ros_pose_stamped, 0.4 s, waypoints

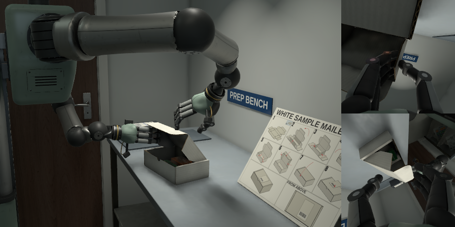R 501 -125 1095, -23 60 -76, -92 11 37, 71, tips 0 -45 145, 23 44 146, 0 43 147, -23 44 147. L 472 110 1004, 98 -10 -14, 8 99 -14, 0, tips 0 8 144, 23 -6 147, 0 -7 147, -23 -8 146. Base. Camera -32 -1188 1391, 39 90 -21, 92 -40 0
right_pose: {position: {x: 0.5012, y: -0.1249, z: 1.0950}, orientation: {x: -0.578, y: 0.740, z: 0.330, w: 0.099}}
right_gripper: {position: 0.0709}
right_thumb: {thumb_x: 0.0000, thumb_y: -0.0452, thumb_z: 0.1448}
right_index: {index_x: 0.0230, index_y: 0.0438, index_z: 0.1464}
right_middle: {middle_x: 0.0000, middle_y: 0.0434, middle_z: 0.1468}
right_ring: {ring_x: -0.0230, ring_y: 0.0440, ring_z: 0.1470}
left_pose: {position: {x: 0.4715, y: 0.1105, z: 1.0044}, orientation: {x: -0.014, y: 0.756, z: -0.078, w: 0.650}}
left_gripper: {position: 0.0000}
left_thumb: {thumb_x: 0.0000, thumb_y: 0.0081, thumb_z: 0.1442}
left_index: {index_x: 0.0230, index_y: -0.0059, index_z: 0.1469}
left_middle: {middle_x: 0.0000, middle_y: -0.0069, middle_z: 0.1466}
left_ring: {ring_x: -0.0230, ring_y: -0.0083, ring_z: 0.1463}
base: {forward: 0.0000, left: 0.0000, turn_left: 0.000}

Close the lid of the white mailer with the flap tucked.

right_pose: {position: {x: 0.5020, y: -0.0303, z: 1.0905}, orientation: {x: -0.644, y: 0.682, z: 0.343, w: -0.041}}
right_gripper: {position: 0.0713}
right_thumb: {thumb_x: 0.0000, thumb_y: -0.0457, thumb_z: 0.1448}
right_index: {index_x: 0.0230, index_y: 0.0443, index_z: 0.1464}
right_middle: {middle_x: 0.0000, middle_y: 0.0438, middle_z: 0.1468}
right_ring: {ring_x: -0.0230, ring_y: 0.0444, ring_z: 0.1470}
left_pose: {position: {x: 0.4716, y: 0.1107, z: 1.0033}, orientation: {x: -0.011, y: 0.754, z: -0.078, w: 0.652}}
left_thumb: {thumb_x: 0.0000, thumb_y: -0.0077, thumb_z: 0.1365}
left_index: {index_x: 0.0230, index_y: 0.0022, index_z: 0.1434}
left_middle: {middle_x: 0.0000, middle_y: 0.0049, middle_z: 0.1409}
left_ring: {ring_x: -0.0230, ring_y: 0.0055, ring_z: 0.1396}
